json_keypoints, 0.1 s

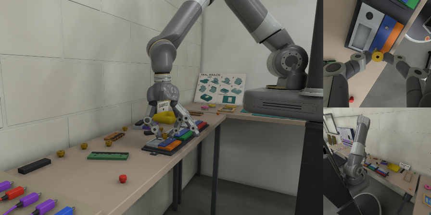R 344 386 871, -4 -3 -100, -82 -58 5, 21, tips 0 -22 176, 30 110 168, 0 22 178, -30 110 168. Base. Camera -129 963 1085, 64 -75 -17, -76 -65 1
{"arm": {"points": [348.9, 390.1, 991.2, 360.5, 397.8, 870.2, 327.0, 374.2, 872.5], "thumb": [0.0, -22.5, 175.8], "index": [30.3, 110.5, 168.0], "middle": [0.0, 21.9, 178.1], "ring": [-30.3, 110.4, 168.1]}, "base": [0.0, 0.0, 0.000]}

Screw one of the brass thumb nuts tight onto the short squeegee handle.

{"arm": {"points": [350.9, 390.7, 990.0, 356.6, 394.1, 869.5, 335.0, 378.9, 870.9], "thumb": [0.0, -19.9, 174.4], "index": [30.3, 111.0, 167.3], "middle": [0.0, 17.5, 176.3], "ring": [-30.3, 110.3, 168.2]}}
